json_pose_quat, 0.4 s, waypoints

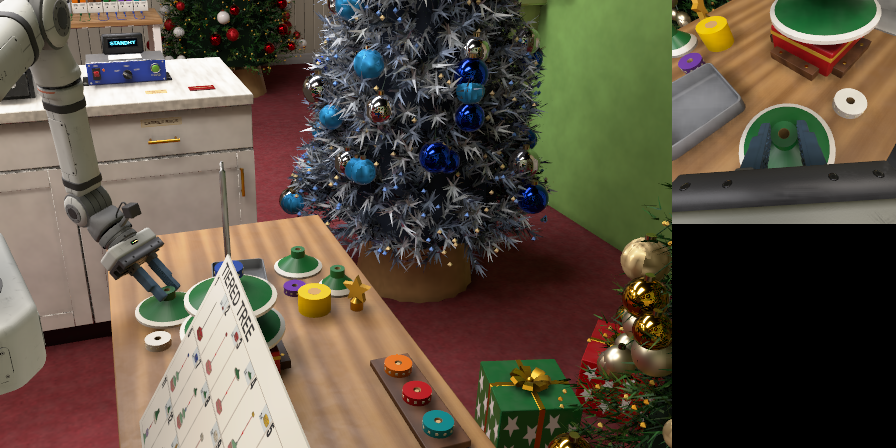R 431 231 768, 40 -66 -64, -86 -51 0, 29. Camera 83 -911 1429, 49 77 -41, 84 -54 0
{"arm": {"position": [0.431, 0.231, 0.768], "rotation": [0.207, 0.787, -0.448, 0.369], "gripper": 0.029}}

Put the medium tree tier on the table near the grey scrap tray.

{"arm": {"position": [0.431, 0.231, 0.765], "rotation": [0.207, 0.788, -0.448, 0.370], "gripper": 0.044}}
